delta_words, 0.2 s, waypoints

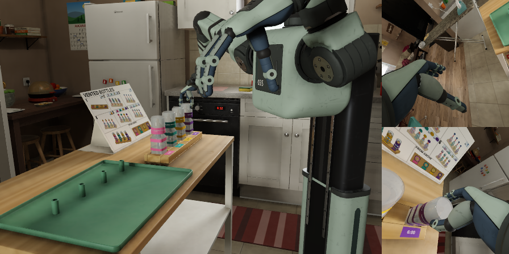R -23 269 1622, 1 100 0, -69 1 72, 54, tips 13 9 104, 20 76 107, 5 76 105, -9 36 47. L 63 48 441, 0 100 0, 96 0 26, 81, tips 13 10 103, 18 -89 104, 3 -90 105, -11 -90 102. Base. Camera 442, 0 23 97, 100 1 0

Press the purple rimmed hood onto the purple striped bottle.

R tipaway 0 open 14t500490500i500509499m500508500r500499504 L right 1 up 1 tipaway 0 B500500500
